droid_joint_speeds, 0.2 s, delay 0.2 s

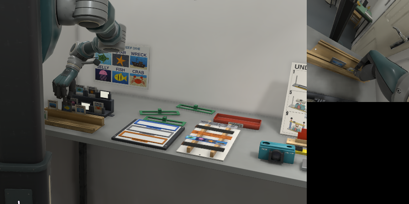R joints 66 10 -89 42 111 -90 -122, 525 -11 74, -4 3 -100, -87 50 5, 0, tips 15 38 124, 17 51 125, 6 43 72, -10 40 64, -21 40 58. Torso joints 815. Base. Camera -1188 -323 651, 95 -2 -31, -1 -100 4

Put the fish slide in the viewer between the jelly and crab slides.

[0.05, 0.16, 0.09, 0.29, 0.03, 0.04, 0.29, 1.00, 0.000, 0.000, 0.000, 0.000, 0.000, 0.000, 0.000, 0.000, -0.009, 0.001, 0.000, -0.009, -0.001, 0.001, -0.005, 0.000, 0.000, 0.000, 0.00]
